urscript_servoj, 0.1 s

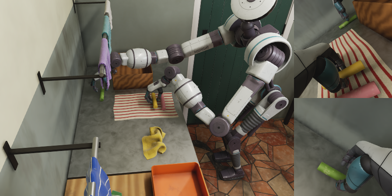R joints 90 6 -29 40 19 -62 16, 1061 -130 855, 0 0 -100, 100 0 0, 48, tips 21 24 153, 30 92 155, 5 92 155. L joints 59 19 -41 114 11 -98 46, 692 19 843, -2 0 -100, -100 -1 2, 25, tips 22 -35 153, 30 -80 155, 6 -81 154. Torso joints 437. Base. Camera 867 1406 1913, -7 -79 -60, -100 9 -1
servoj([1.5770, 0.0968, -0.5136, 0.6904, 0.3378, -1.0786, 0.2733]) # right
rq_move(152) # right
set_thumb([0.021, 0.024, 0.153]) # right
set_index([0.030, 0.092, 0.155]) # right
set_middle([0.005, 0.092, 0.155]) # right
servoj([1.0343, 0.3375, -0.7230, 1.9860, 0.1991, -1.7096, 0.7954]) # left
rq_move(201) # left
set_thumb([0.022, -0.035, 0.153]) # left
set_index([0.030, -0.080, 0.155]) # left
set_middle([0.006, -0.081, 0.154]) # left
set_torso([0.437])
set_base([0.000, 0.000, 0.0000])

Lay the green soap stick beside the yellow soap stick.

servoj([1.5734, 0.0954, -0.5146, 0.6854, 0.3358, -1.0703, 0.2741]) # right
rq_move(151) # right
set_thumb([0.021, 0.023, 0.153]) # right
servoj([1.0323, 0.3467, -0.7352, 1.9798, 0.2021, -1.6940, 0.8059]) # left
rq_move(234) # left
set_thumb([0.022, -0.043, 0.151]) # left
set_index([0.030, -0.074, 0.153]) # left
set_middle([0.006, -0.079, 0.153]) # left
set_torso([0.438])
